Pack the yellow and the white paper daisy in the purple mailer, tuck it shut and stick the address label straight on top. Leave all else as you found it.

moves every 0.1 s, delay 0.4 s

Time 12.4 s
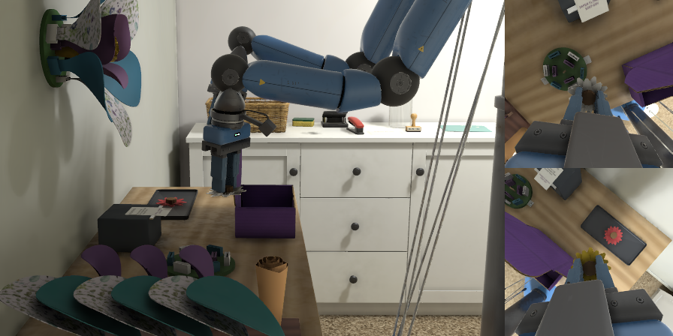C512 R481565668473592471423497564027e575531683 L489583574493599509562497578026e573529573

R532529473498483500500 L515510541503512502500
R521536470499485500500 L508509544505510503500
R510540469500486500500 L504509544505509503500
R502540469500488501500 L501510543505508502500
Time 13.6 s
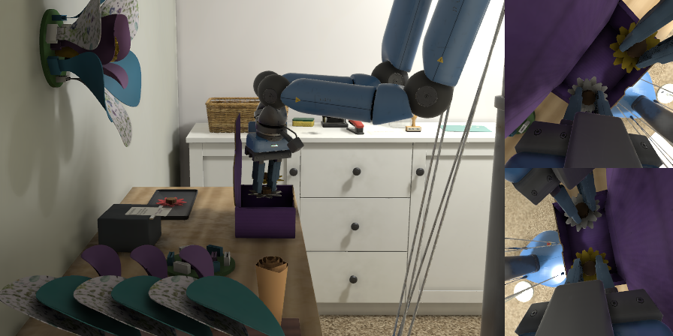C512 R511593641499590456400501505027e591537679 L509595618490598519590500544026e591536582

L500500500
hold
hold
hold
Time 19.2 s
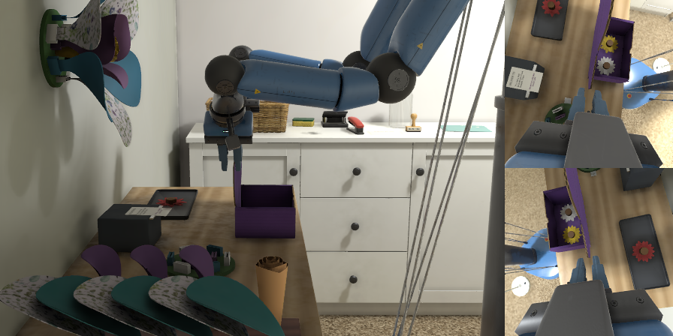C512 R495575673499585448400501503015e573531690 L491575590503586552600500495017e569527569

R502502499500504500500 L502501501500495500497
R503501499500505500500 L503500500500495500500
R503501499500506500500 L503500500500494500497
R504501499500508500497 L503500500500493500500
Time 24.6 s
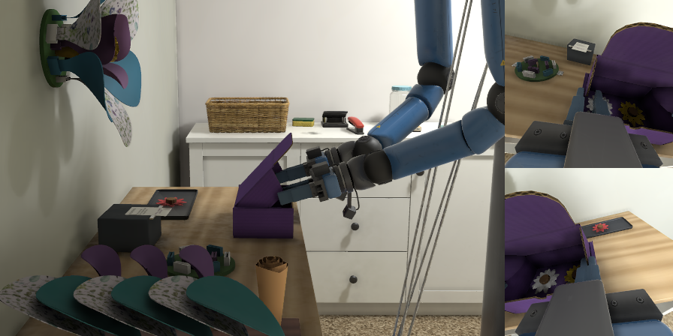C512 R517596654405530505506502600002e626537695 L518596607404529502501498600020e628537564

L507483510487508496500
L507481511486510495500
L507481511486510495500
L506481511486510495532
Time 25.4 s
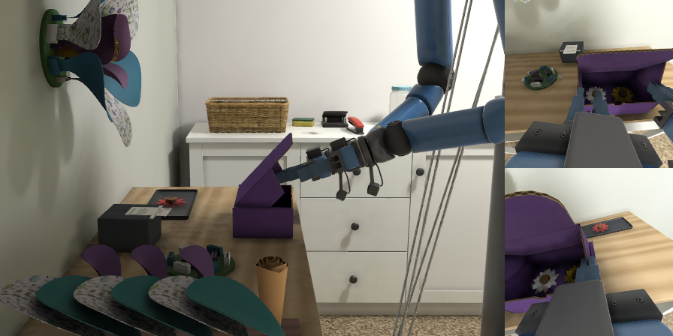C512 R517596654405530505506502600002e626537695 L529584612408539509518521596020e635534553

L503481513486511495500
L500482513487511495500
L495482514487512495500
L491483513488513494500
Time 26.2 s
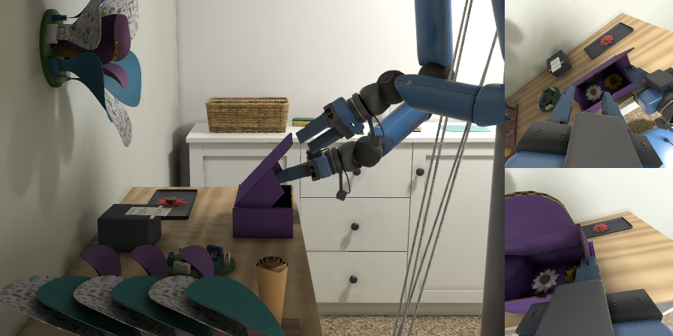C512 R517596654405530505506502600002e626537695 L531567623420558517552552568052e633535554

L486491506489513494500
L485494505489513494500
L485498505489513493500
L485502504489513493500
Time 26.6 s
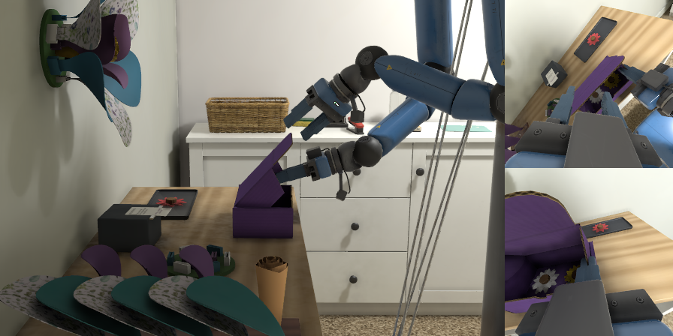C512 R517596654405530505506502600002e626537695 L526561627431569522569555546052e626537564

L485506503489512494500
L487509502490510495500
L493511501493508497500
L501512500496505499500
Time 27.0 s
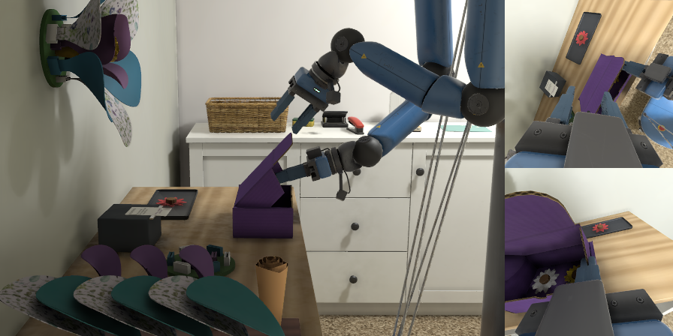C512 R518596654405530505506502600002e626537695 L519558630443579523582553521052e615539574

L510515499498502502500
L515517499500500506500
L514520499500500508500
L510523499500500509500
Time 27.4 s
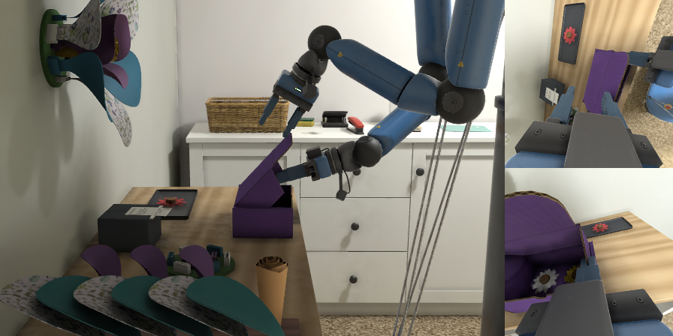C512 R517596654405530505506502600002e626537695 L514562631452586520587549500052e606538580

L504525500500500508500
L498525500501500505500
L494521500
L494515500500500501500
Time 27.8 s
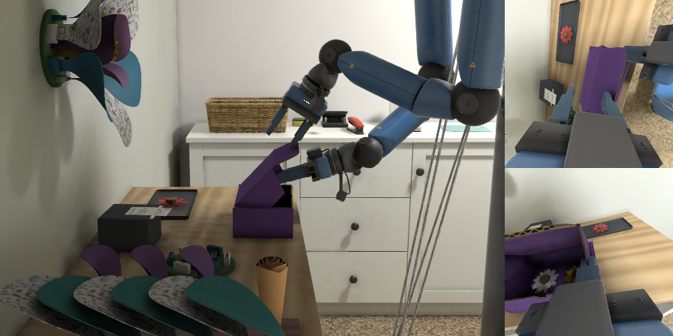C512 R518596654404529505506502600002e626537695 L519569631447582519584555498051e614539575

L497508499
L500504499
hold
hold
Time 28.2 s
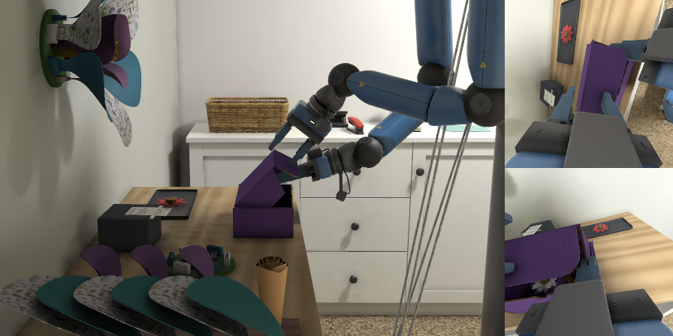C512 R518596654404529505506502600002e626537695 L518578631440577520579562498051e618539572

hold
L502500499
L503497499
L505493498
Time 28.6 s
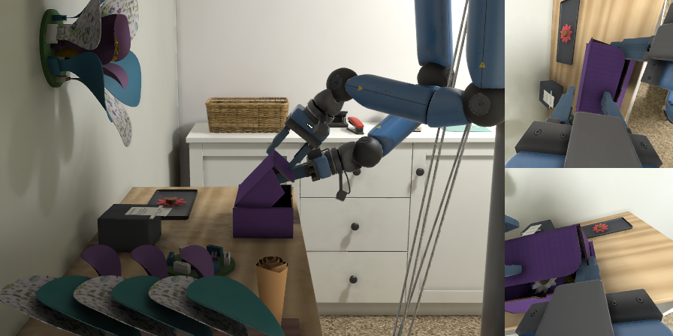C512 R517596654405529505506502600002e626537695 L518580631439577520578562497052e617539572

R500499500500500500518 L506490498500501500500
L504491498
L502493499
R500500500 L501496500
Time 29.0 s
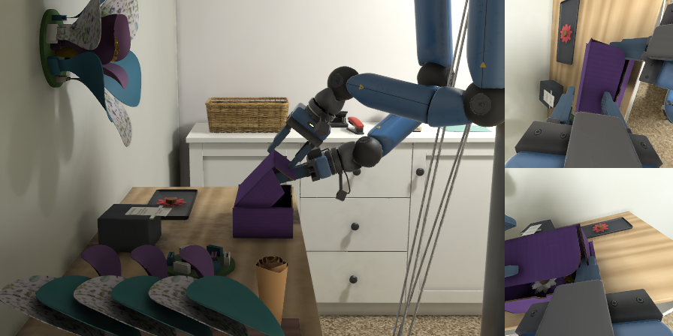C512 R517596654405530505506502600002e626537695 L518579631440577520578562497052e618539572

R501500500
R507498501
R513496502
R519495501
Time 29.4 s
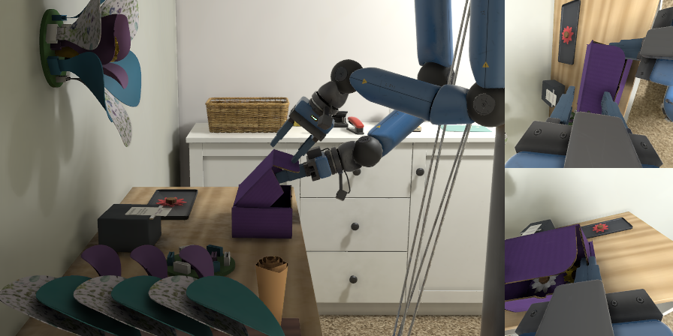C512 R517596654405529505506501600010e626537695 L520575630440577520578562497052e619539571

R523494501500501498500
R519499503500502495500
R513505507500503491500
R509508511500504488500 L501502500
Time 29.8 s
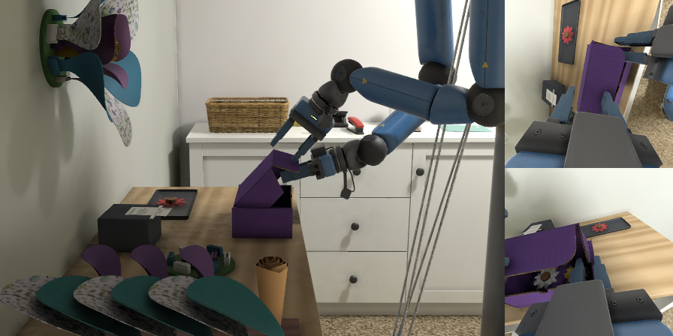C512 R521595655405529505506502600020e627536697 L520575630440577520578562497052e619539571

R508510514500505485500 L502505500
R507510515500505483500 L503507500
R505510515500504482500 L504507500
R500508515498504482500 L504508500
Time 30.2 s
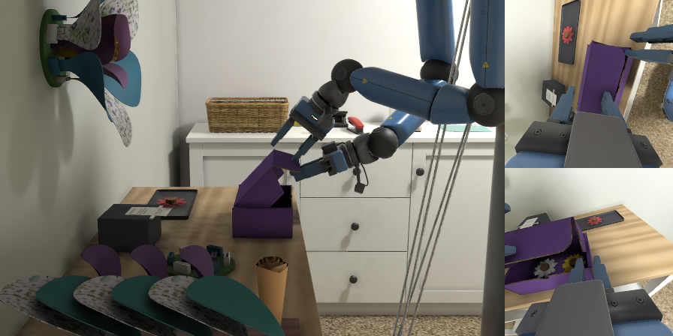C512 R529596657408539508509501600020e630535703 L520575630440577520578562497052e619539571

R494506514497503483500 L503508500
R484502512495501483500 L503507500
R473498510492499484520 L502506500
R462493506490497487500 L501504500
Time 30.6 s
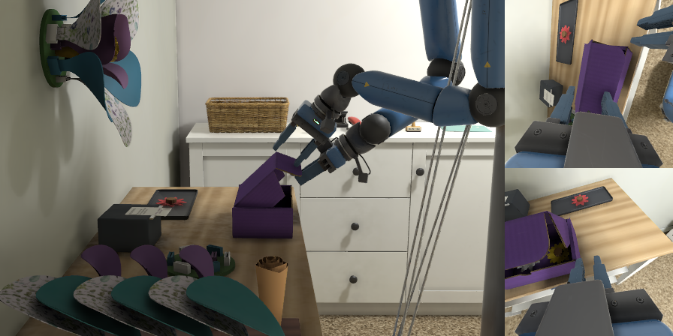C512 R531600664422561514516498599020e634534702 L522578630440577520578562497052e620539570

R455490501489495490500
R452487496488494493500
R452487492487494494500
R454489486486493493500
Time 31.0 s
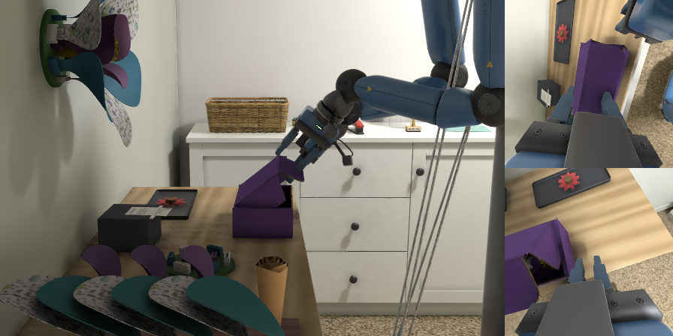C512 R523600669439579508517504598020e633536691 L523581630440577520578562497052e621538569

R456491481486492492500
R463495475487492491500
R471500470488492490500
R480504466490492488500
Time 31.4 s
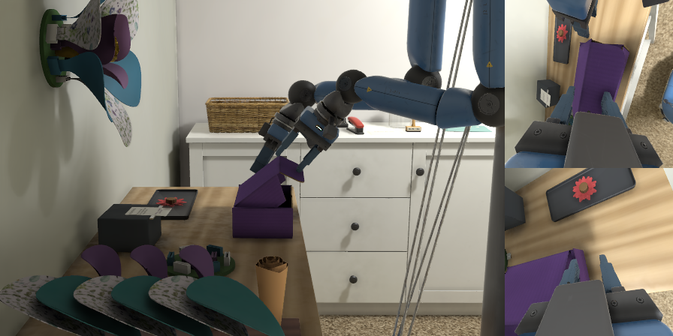C512 R501595667449585487510521597040e614539683 L523581630440577520578562497052e621538569

R487508463491493487500
R494512462492493486500
R499514462494493485500
R502515466495494486500
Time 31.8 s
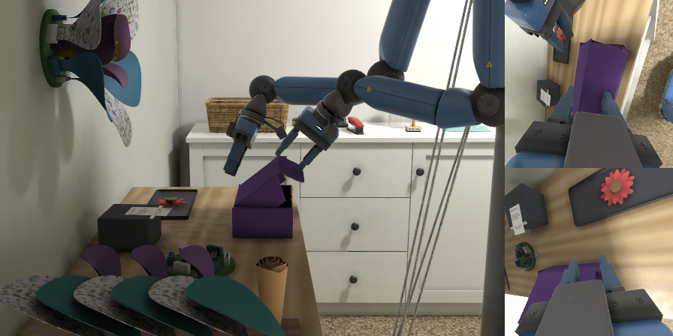C512 R486594655465587465502539592040e589536681 L523581630440577520578562497052e621538569

R504516471496495489500
R506518482498497493500
R507518493499498497500
R508514499
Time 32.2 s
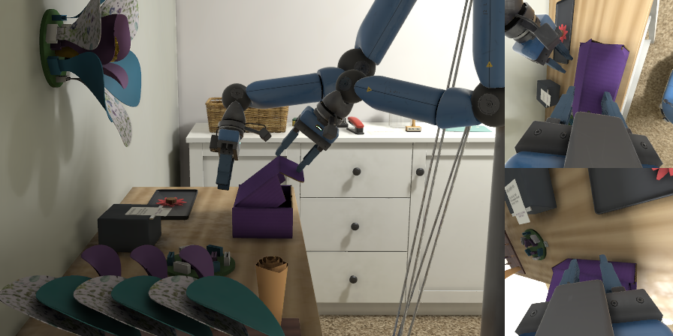C512 R484599638488587453502548588040e569529677 L523581630440577520578562497052e621538569

R507508500
R505504500
hold
hold
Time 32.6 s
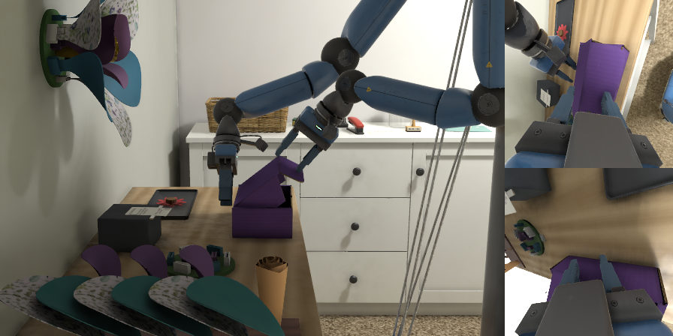C512 R486607631498586450503550586040e558522673 L523581630440577520578562497052e621538569

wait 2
R502500501500501500500 L497505500500500499500
R504500501 L494511500500500498500
R503500501 L491514500500501495500
L489514501500501492500
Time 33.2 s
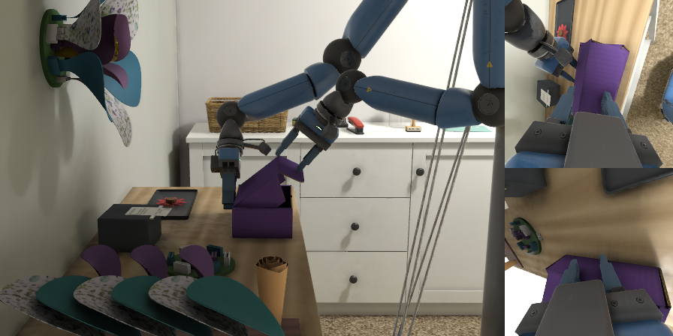C512 R488608631498586450503550586040e559522673 L523581630440577520578562497052e621538569

L487513501500500490500
L487511500499500489500
L490508500499500490500
L493504501500500493500
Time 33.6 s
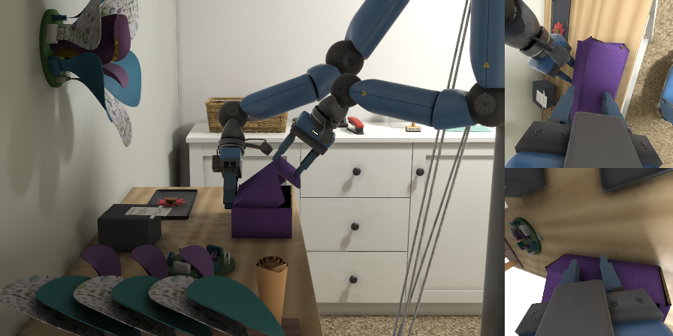C512 R488608632497586450503550586040e561524674 L521585630443580520581558496052e619539571

L496502500
hold
hold
hold
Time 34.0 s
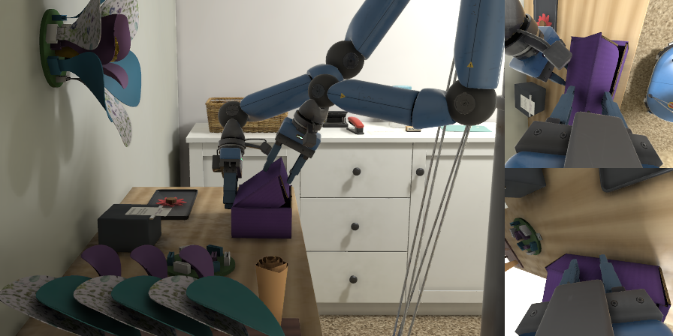C512 R488608632497586450504550586040e561524674 L516589630457588520589545496052e610539577

hold
L499502500500500498500
L499504500500501496500
L499506500499501493500
L498507500499500492500
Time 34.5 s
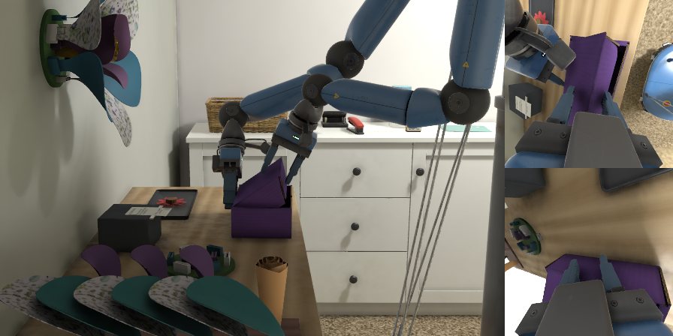C512 R488608632497586450504550586040e561524674 L515590630459589520591542496052e608539578

L499506500500500494500
L500505500500501499500
L501506500500501505500
L503507500500500509500
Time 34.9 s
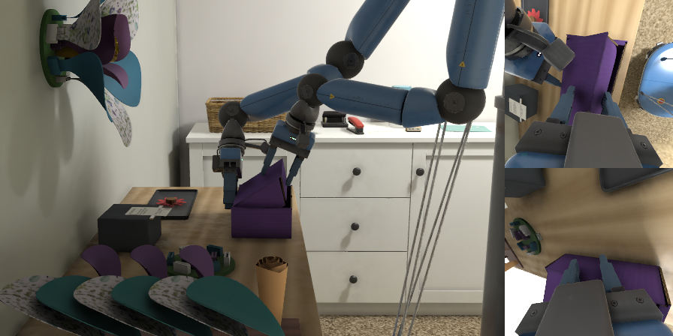C512 R488608632497586450504550586040e561524674 L516591630466592519593536495052e605538580

L504506499501500508497
L503504499501500506509
L502503500500500500500
L502503500499500494517
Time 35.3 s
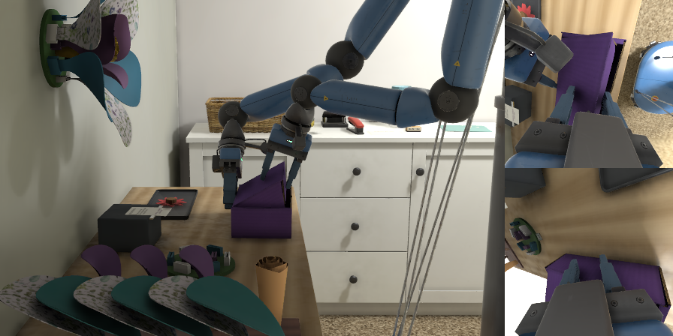C512 R488608632497586450504550586040e561524674 L516594630469593520594533494052e604538580

L502503500499500489500
L503505500499500487500
L506507500500500488500
L511510499500500489500
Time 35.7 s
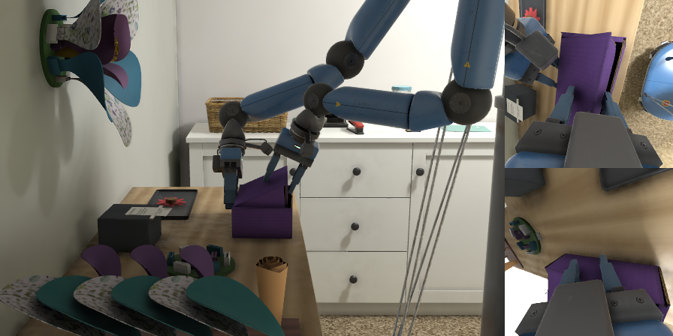C512 R489608632498586450504550586040e561524674 L517595630462590520591540495053e608539578

L510513499499500490500
L506514499499500493500
L502513500500500496500
L501510500
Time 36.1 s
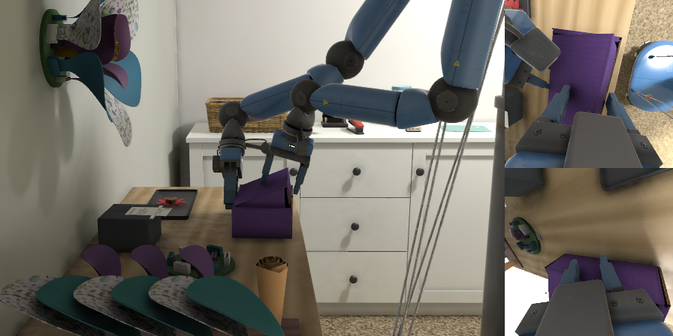C512 R489609632498586450503550586040e561524674 L518597630476595519597525495070e603538581

L500506500500500499500
L501504500
hold
hold
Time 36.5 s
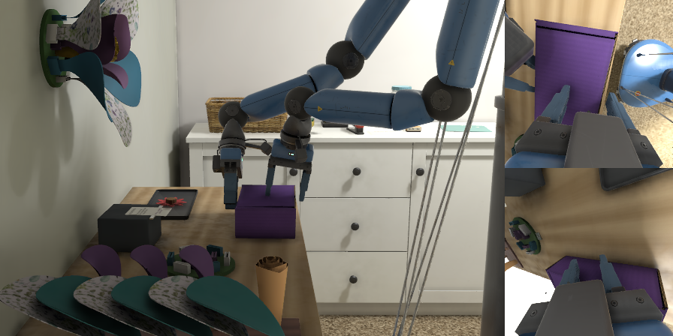C512 R489609632498586450503550586040e561524674 L521602630486597518599515494070e600538582

R499494500 L501500500
R500487500500500500460 L501496500
R500485501500498501500 L500491500
R501487502500496503500 L499486499500500500466
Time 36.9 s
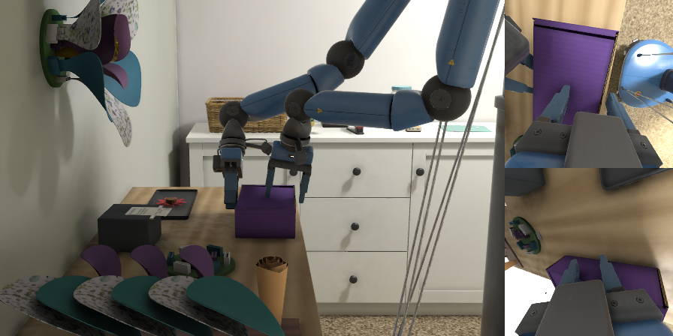C512 R489608632498586450503550586040e561524674 L521603630486597518599516494070e600537582

R500490503501492505500 L496485496501500502500
R499493505501488507500 L490486494501501504500
R498494506500486509500 L484487490501501507500
R499494506500486510500 L479487486502501509500
